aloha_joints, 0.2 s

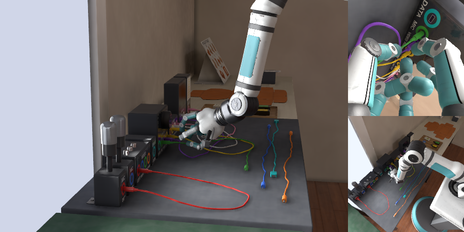R joints -14 65 103 49 -51 7, 690 8 71, 74 -42 -52, 29 -50 81, 24, tips 0 -24 146, 25 -8 147, 15 22 147, 5 -7 131, 20 7 93. Torso joints 813. Base. Camera 407 1730 519, 18 -96 -21, -98 -19 0
[-0.247, 1.138, 1.804, 0.860, -0.882, 0.125, 0.15, 0.000, -0.024, 0.146, 0.025, -0.008, 0.147, 0.015, 0.022, 0.147, 0.005, -0.007, 0.131, 0.020, 0.007, 0.093, 0.813, 0.000, 0.000, 0.000]

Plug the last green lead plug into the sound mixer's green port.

[-0.189, 1.087, 1.932, 0.564, -0.875, 0.303, 0.15, 0.000, -0.024, 0.146, 0.025, -0.009, 0.147, 0.015, 0.021, 0.147, 0.005, -0.006, 0.131, 0.020, 0.007, 0.094, 0.812, 0.000, 0.000, 0.000]
